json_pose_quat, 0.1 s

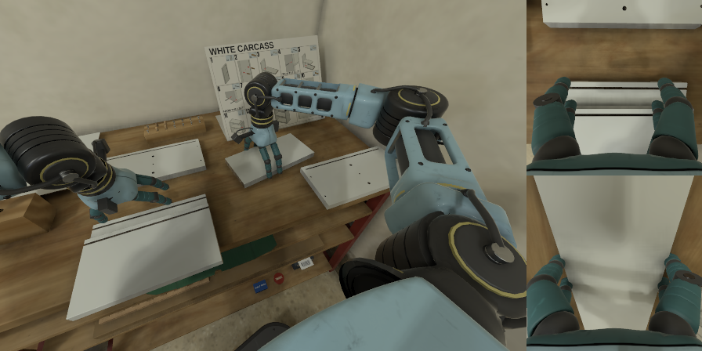R 509 -318 15, 0 0 -100, 100 -5 0, 112, tips 19 -70 128, 19 72 127, -19 72 127, -19 -70 128. L 500 37 76, 36 -9 -93, -24 -97 0, 112, tips 19 66 131, 19 -66 131, -19 -66 131, -19 66 131. Base. Head -35 46. Camera 118 -47 439, 57 -40 -72, -57 -82 0
{"right": {"position": [0.509, -0.318, 0.015], "rotation": [0.002, 0.724, 0.689, -0.001], "gripper": 0.112, "thumb": [0.019, -0.070, 0.128], "index": [0.019, 0.072, 0.127], "middle": [-0.019, 0.072, 0.127], "ring": [-0.019, -0.070, 0.128]}, "left": {"position": [0.500, 0.037, 0.076], "rotation": [0.024, 0.975, -0.119, 0.187], "gripper": 0.112, "thumb": [0.019, 0.066, 0.131], "index": [0.019, -0.066, 0.131], "middle": [-0.019, -0.066, 0.131], "ring": [-0.019, 0.066, 0.131]}, "base": [0.000, 0.000, 0.000], "head": [-0.611, 0.806]}

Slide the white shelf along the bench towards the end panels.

{"right": {"position": [0.506, -0.278, 0.011], "rotation": [0.001, 0.709, 0.705, 0.003], "gripper": 0.110, "thumb": [0.019, -0.032, 0.134], "index": [0.019, 0.010, 0.130], "middle": [-0.019, 0.011, 0.130], "ring": [-0.019, -0.010, 0.130]}, "left": {"position": [0.501, 0.037, 0.076]}}
